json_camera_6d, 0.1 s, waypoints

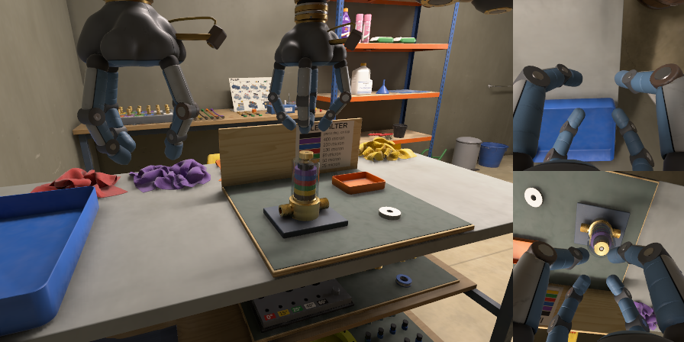R 102 -99 597, 2 95 32, -96 -8 27, 44, tips 0 -32 179, 31 0 178, 0 31 178, -31 0 178. L -157 -39 429, 2 95 33, 88 14 -46, 70, tips 0 45 178, 44 0 179, 0 -44 179, -45 0 179. Camera 331, -2 -95 -33
{"right": {"position": [0.102, -0.099, 0.597], "rotation": [-0.282, 0.314, -0.907, -0.959, -0.075, 0.272], "gripper": 0.044, "thumb": [0.000, -0.032, 0.179], "index": [0.031, 0.000, 0.178], "middle": [0.000, 0.031, 0.178], "ring": [-0.031, 0.000, 0.178]}, "left": {"position": [-0.157, -0.039, 0.429], "rotation": [0.479, -0.294, 0.827, 0.878, 0.140, -0.459], "gripper": 0.070, "thumb": [0.000, 0.045, 0.178], "index": [0.044, 0.000, 0.179], "middle": [0.000, -0.044, 0.179], "ring": [-0.045, 0.000, 0.179]}}

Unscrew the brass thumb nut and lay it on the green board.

{"right": {"position": [0.101, -0.088, 0.596], "rotation": [-0.535, 0.288, -0.794, -0.844, -0.161, 0.511], "gripper": 0.044, "thumb": [0.000, -0.032, 0.179], "index": [0.032, 0.000, 0.178], "middle": [0.000, 0.032, 0.178], "ring": [-0.032, 0.000, 0.178]}, "left": {"position": [-0.157, -0.039, 0.429], "rotation": [0.469, -0.296, 0.832, 0.883, 0.136, -0.450], "gripper": 0.070, "thumb": [0.000, 0.045, 0.178], "index": [0.044, 0.000, 0.178], "middle": [0.000, -0.045, 0.179], "ring": [-0.045, 0.000, 0.179]}}
